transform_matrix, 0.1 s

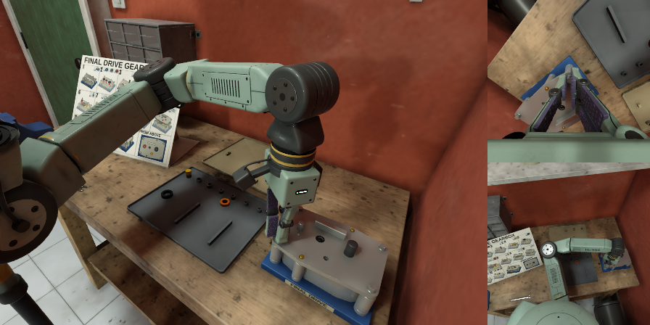R 617 -138 97, 0 -1 -100, 21 98 -1, 6. Base. Camera 410 -372 432, 40 74 -54, 89 -46 4
matrix: -0.978 0.207 -0.003 0.617 0.207 0.978 -0.013 -0.138 0.000 -0.013 -1.000 0.097; gripper: 0.006
base: 0.000 0.000 0.000

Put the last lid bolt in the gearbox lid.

matrix: -0.770 0.638 0.001 0.616 0.638 0.770 -0.010 -0.136 -0.007 -0.007 -1.000 0.098; gripper: 0.000
